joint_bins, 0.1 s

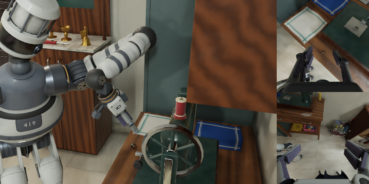R joints 10 87 -109 108 121 102 -19, 321 -367 1057, 51 46 -73, 75 -66 11, 120. L joints 168 49 49 139 -75 -99 161, 289 310 871, 3 52 -85, 100 -5 0, 62. Torso joints 368. Camera 1142 -168 1439, -78 47 -41, 51 86 2

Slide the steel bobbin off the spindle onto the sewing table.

128 128 128 128 128 128 128 255 130 128 129 127 130 127 127 131 128
